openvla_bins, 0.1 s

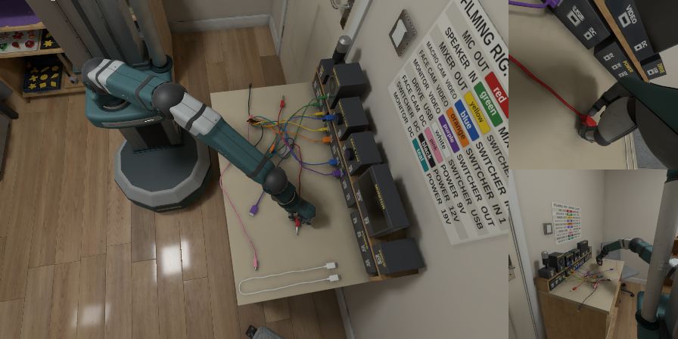R 149 171 996, -10 58 81, 96 26 -7, 12, tips 16 28 124, 16 65 125, 6 44 74. Base. Camera 996, 4 -38 -92

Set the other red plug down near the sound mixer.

128 128 128 128 128 128 17 128 130 128 128 126 128 128 128 128 128 128 128
